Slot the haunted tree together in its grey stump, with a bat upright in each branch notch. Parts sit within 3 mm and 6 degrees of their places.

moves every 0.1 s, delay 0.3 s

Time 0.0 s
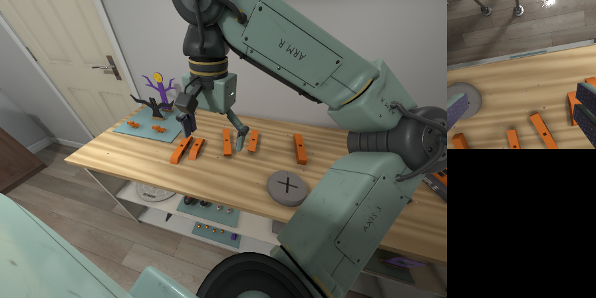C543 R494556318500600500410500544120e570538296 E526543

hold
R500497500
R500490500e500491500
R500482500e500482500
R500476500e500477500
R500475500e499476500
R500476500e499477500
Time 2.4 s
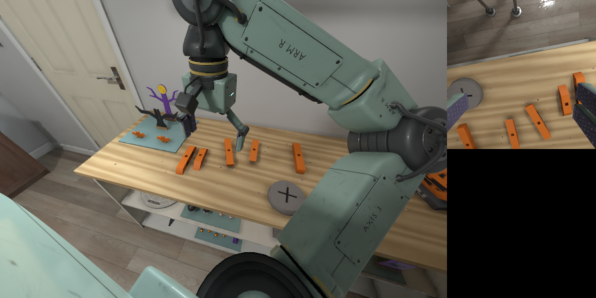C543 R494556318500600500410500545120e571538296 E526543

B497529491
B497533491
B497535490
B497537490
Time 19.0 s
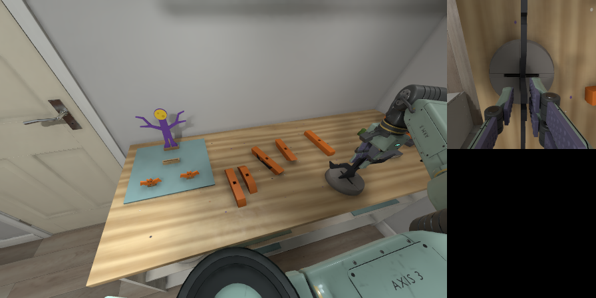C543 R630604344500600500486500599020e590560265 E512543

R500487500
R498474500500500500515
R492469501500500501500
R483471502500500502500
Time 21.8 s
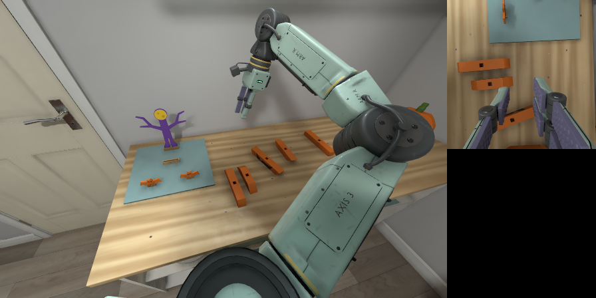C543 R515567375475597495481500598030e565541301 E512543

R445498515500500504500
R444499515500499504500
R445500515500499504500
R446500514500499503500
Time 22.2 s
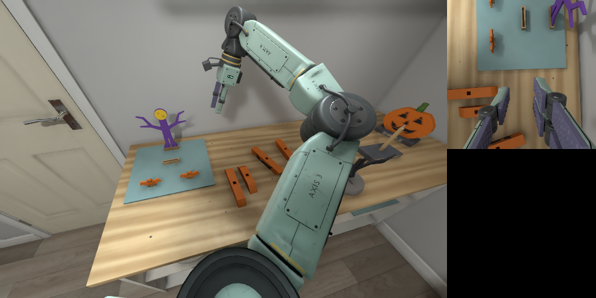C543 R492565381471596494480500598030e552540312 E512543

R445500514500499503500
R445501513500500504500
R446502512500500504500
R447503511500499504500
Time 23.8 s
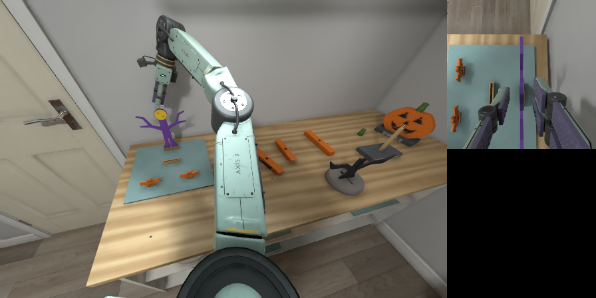C543 R433568395459591491477499597030e504545330 E512543

R501511501500499500485
R502522501
R501529501499500500500
R500528500e512510503
R500521500
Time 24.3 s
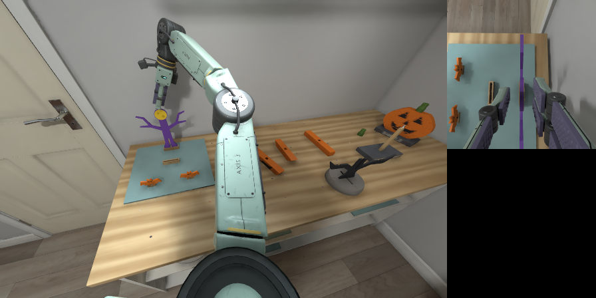C543 R433571395459591490476499597027e505546330 E512543

R500513500
R500506500
R500502500
hold
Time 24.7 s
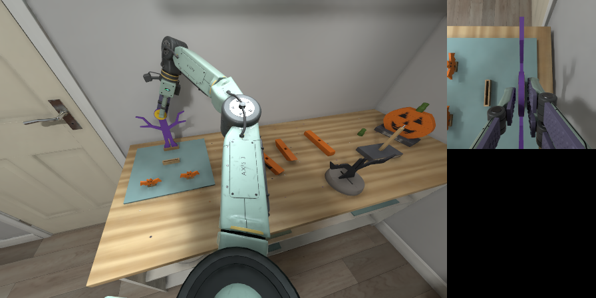C543 R434581395459591490476500597015e510550332 E512543

R500500500500500500485
hold
hold
hold
hold
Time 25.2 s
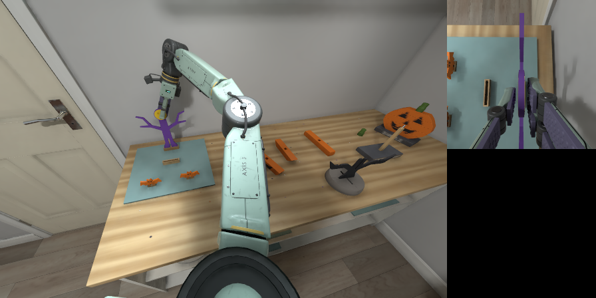C543 R434582395459591490476500597014e511551332 E512543

hold
hold
hold
hold
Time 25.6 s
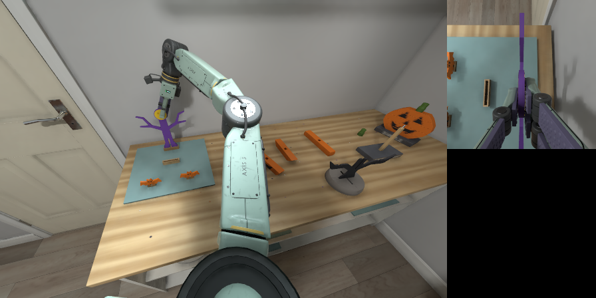C543 R434582395459591490476500597006e511551332 E512543

hold
R500490500
R502480499
R511474496500503500500
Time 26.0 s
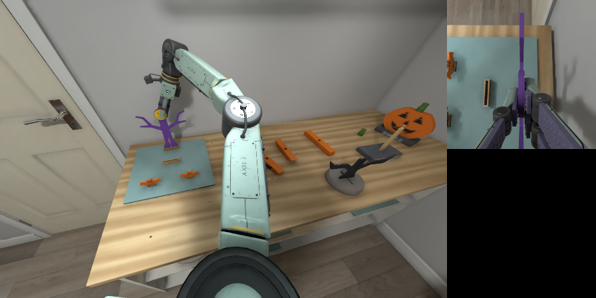C543 R434582395459591490476500597006e511551332 E512543

R523475493500507500500
R537476489500511500500
R546478486500512500500
R551480485500512499500e552491481
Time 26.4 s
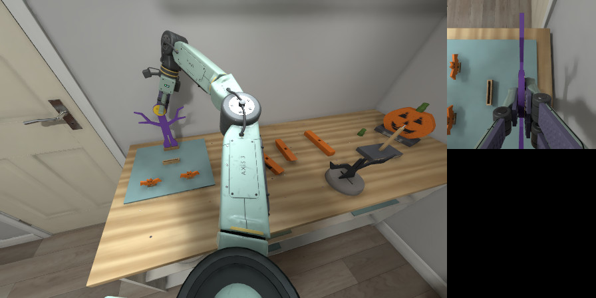C543 R435575394459591490478500597006e511548331 E512543

R552481485499512499500e548496480
R553482485499512500500e545496479
R554483486499512500500
R553484486499512499500
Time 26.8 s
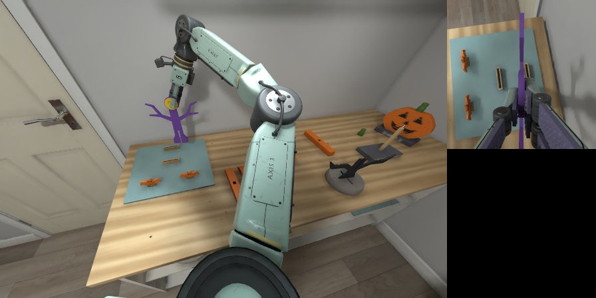C543 R453566389458591499494499600005e531542324 E512543

R554484486499513499500
R554485486499513499500e534503475
R554486487499512500500e531507477
R554487488499512500500e529503473
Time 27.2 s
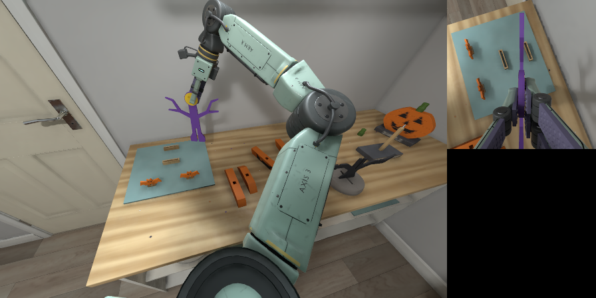C543 R475559383459591506513499599005e550540314 E512543

R554487487499512499500
R554487487500512499500
R554488487500512500500
R555489488499513500500
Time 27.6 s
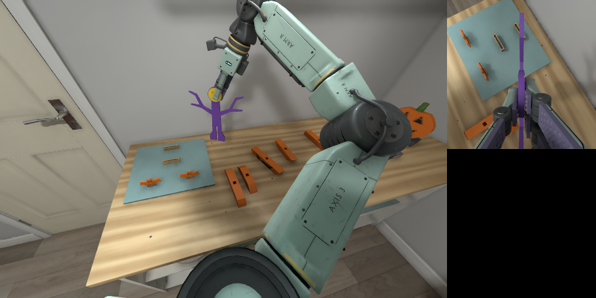C543 R498552377461591513531500595005e563540302 E512543

R554490487499513499500
R553490487500512499500
R554490487500512500500
R556491487500513500500
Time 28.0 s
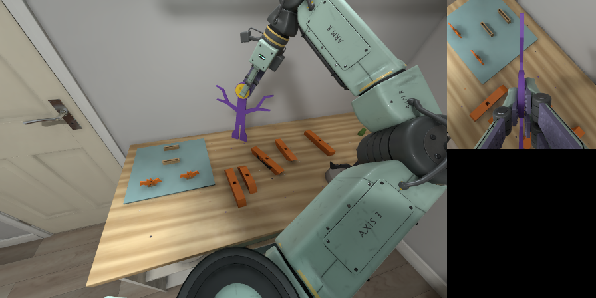C543 R521547372464591520548500588005e573539289 E512543

R556492488500513500500
R555493487500513499500
R554494487499513499500
R555494486500513500500
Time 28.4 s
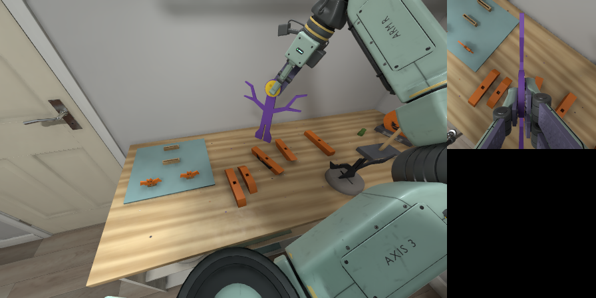C543 R544543366468591526563500578005e579539277 E512543

R556495486500513500500
R556496486500513500500
R555497486500514499500
R554498486500513499500
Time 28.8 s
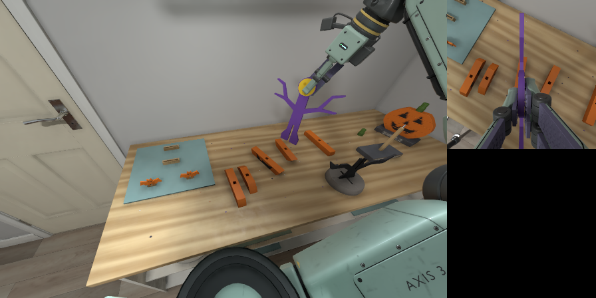C543 R567540360474591531577500564005e581538269 E512543

R555499485500513499500
R555501485500513500500
R554502485501514500500
R553503485501514500500
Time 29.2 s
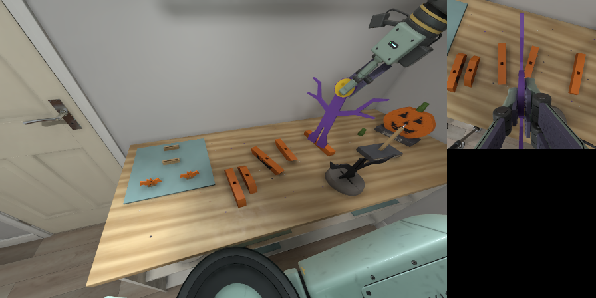C543 R591539354480591536588500548005e582537263 E512543

R552505485501513499500
R544506487500511499500
R535507489500510499500
R522506493500507499500
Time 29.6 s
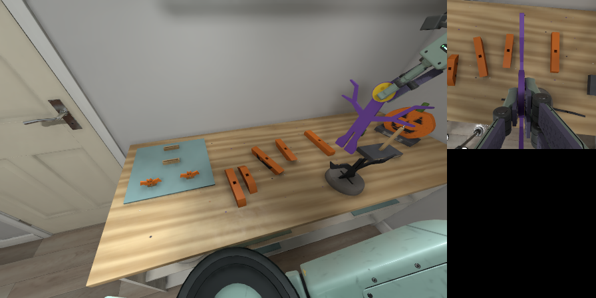C543 R614540347487591540595501530006e583537261 E512543

R515506495500505499500
hold
R502501500500501500500
hold
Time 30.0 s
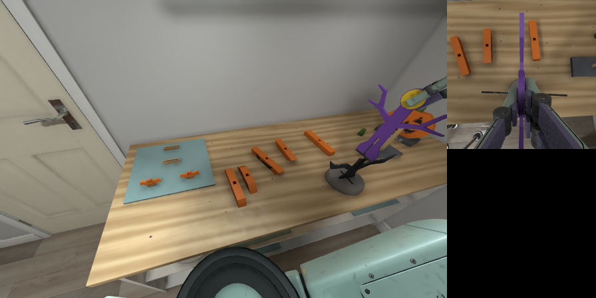C543 R629542342493591541599500517006e583537262 E512543

hold
R498503501501500500500
R497506502
R498509501
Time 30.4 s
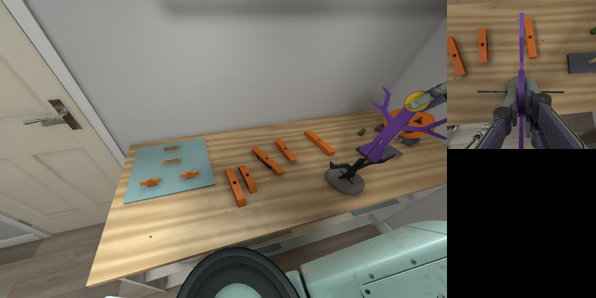C543 R631543342494591541599500514005e583538262 E512543

R499510500
R500512500
R500514500
R500518499
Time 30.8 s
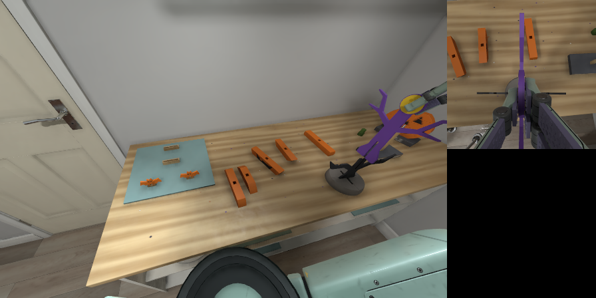C543 R630546342495591542599499514005e584539259 E512543

R500522500
R500524500
R500523500500500501500
R500519500
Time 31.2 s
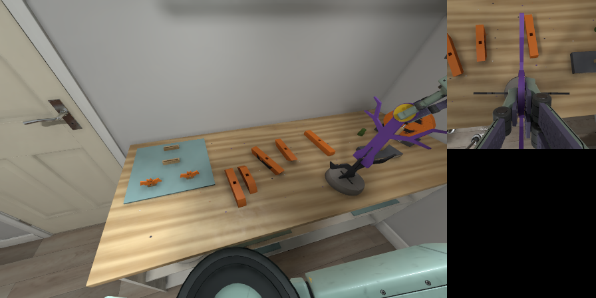C543 R630553342495591542599499514005e587543255 E512543

R500516500
R500514500
R500514499
R500517499
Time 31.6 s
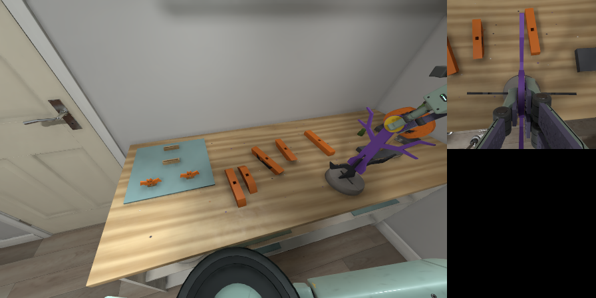C543 R630562342494591542599500514005e589549251 E512543

R500520500
R500518500
R500514500
R500508500
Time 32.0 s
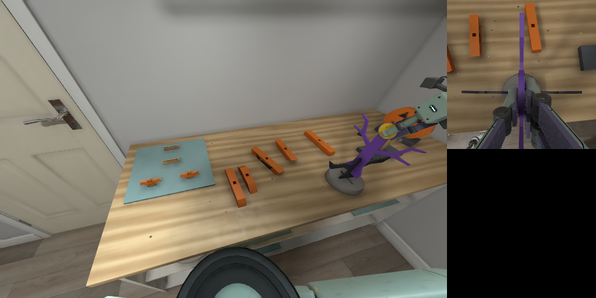C543 R630569342494591542599500514005e590553248 E512543

hold
hold
R499500500
R499502500
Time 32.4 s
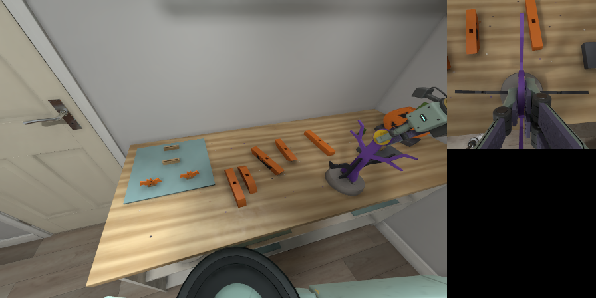C543 R630574342494591542599500514005e591557246 E512543

R500504500
R501505501
R501505501
R500506500
R499506500
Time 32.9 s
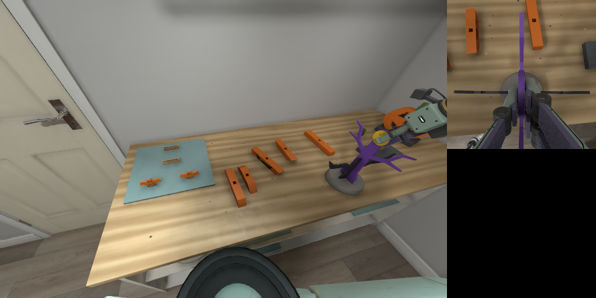C543 R630575342494591542599500514006e591557246 E512543

R500506500
R500505501
R500505500
R500505500
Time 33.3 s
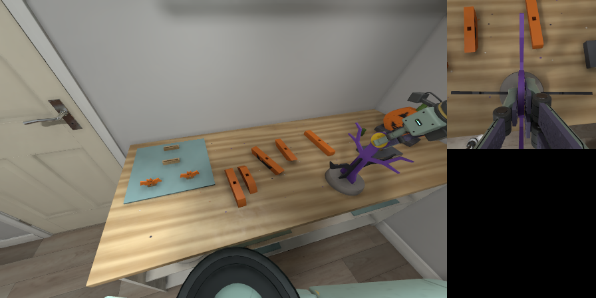C543 R630578342494591542599500514006e592558246 E512543

R500506500
R500505500
R500503500
hold
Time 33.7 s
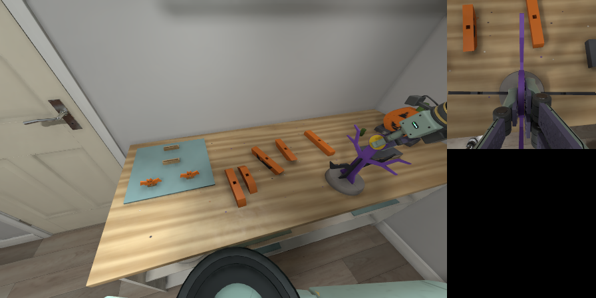C543 R630580342494591542599500514006e592560245 E512543

hold
R500501500500500500514
R500501500500500500509
hold
hold
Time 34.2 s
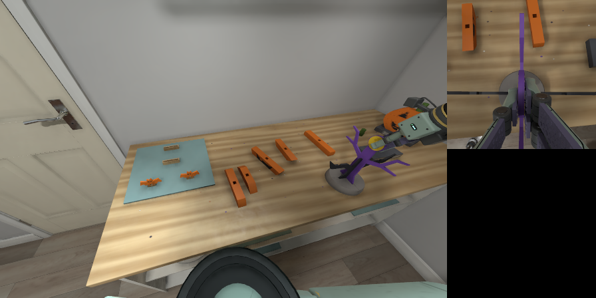C543 R630581342494591542599500514006e592560245 E512543

hold
hold
R500487500
R499474500500500500515
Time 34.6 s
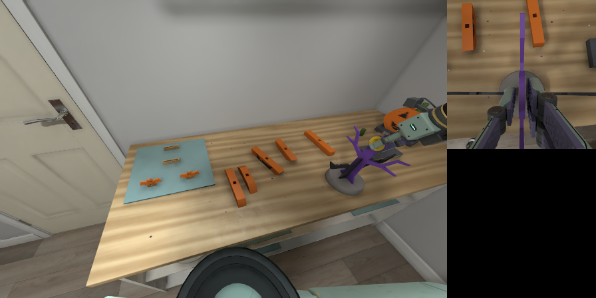C543 R630581342494591542599500514015e592560245 E512543

R497464500500498500500
R492463501500495500500
R476468500500490500500
R459477499500486500500
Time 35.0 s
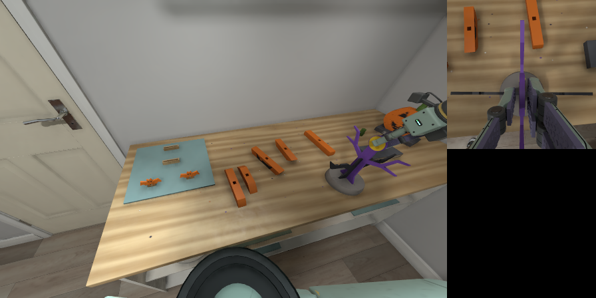C543 R630576342494591542599500514017e592557246 E512543

R450489499500484500500
R445497500500483500500
R445505500500483500500
R444508500500484500500
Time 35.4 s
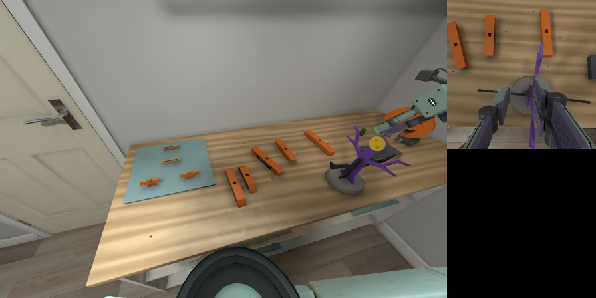C543 R621563342489591541596500527030e590551248 E512543

R443511500499484501500
R445512500499484501500
R444514501499484501500
R444515502500485501500
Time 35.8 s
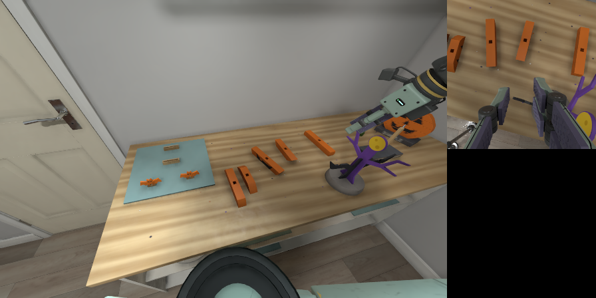C543 R597563342480591537587499549030e591554244 E512543

R445516502500485501500
R445517502500485501500
R446517502499485501500
R447518502499485501500e500505517
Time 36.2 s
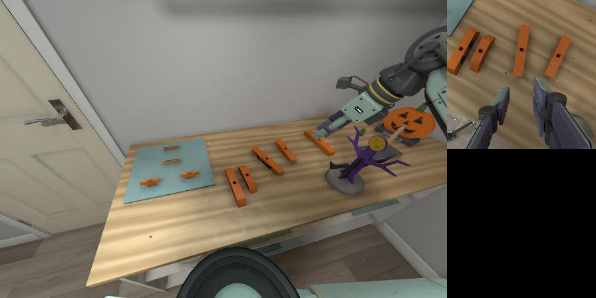C543 R574569343473591531574499567030e592558245 E512543

R446519502500484500500
R446519502500485500500
R448519503500486501500
R447520503500485501500
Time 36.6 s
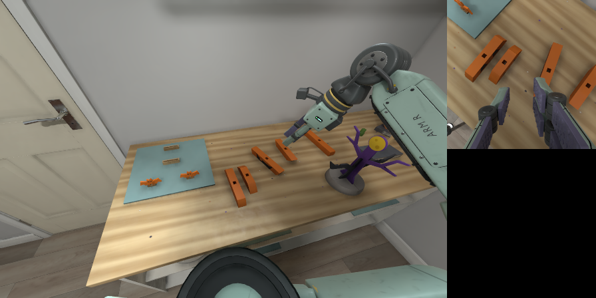C543 R552576344467591524558500581030e592561251 E512543

R449520503500485500500
R449520502500486500500
R448521503500486501500
R447521503500485501500
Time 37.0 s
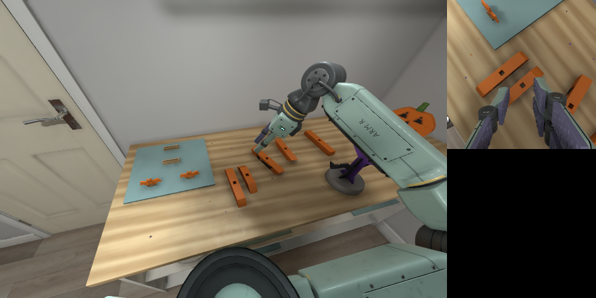C543 R529584345462591516539500592030e591564262 E512543

R448522503500485500500
R450522503501486500500
R450522503501486500500
R451523503500486501500
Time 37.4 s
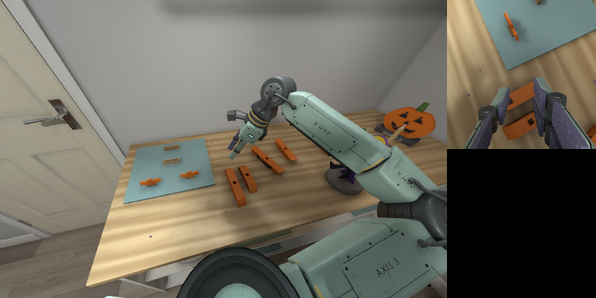C543 R507593346460591507518500598030e587566277 E512543

R451524503500486501500
R454523503500487500500
R461520503501489500500
R469517502501491501500
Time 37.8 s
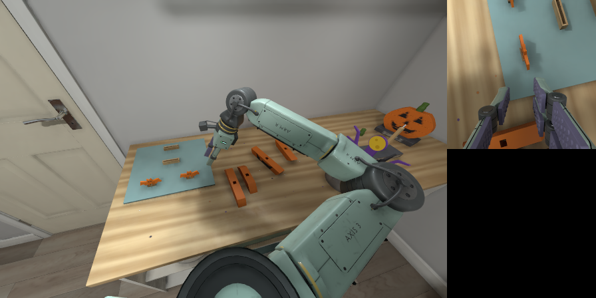C543 R485602347459591499497500600030e579569294 E512543

R480513501500494501500
R488509501500496500500
R495504501
R498501500
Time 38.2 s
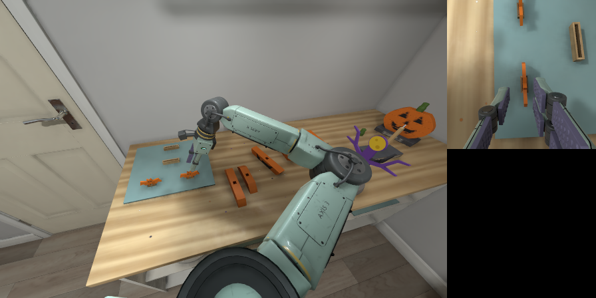C543 R468611348460591492480500598030e569572308 E512543

hold
hold
hold
R501508501500500500485
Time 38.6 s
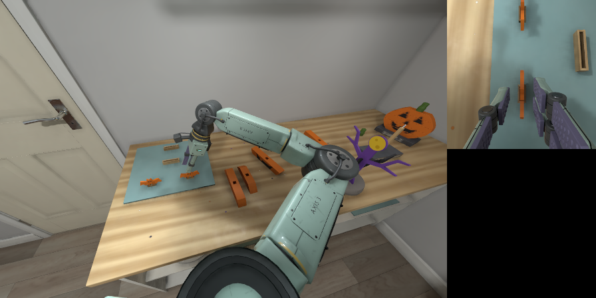C543 R465614349460591490476500597030e567573310 E512543

R501517501
R501521501
R501520501
R501515500
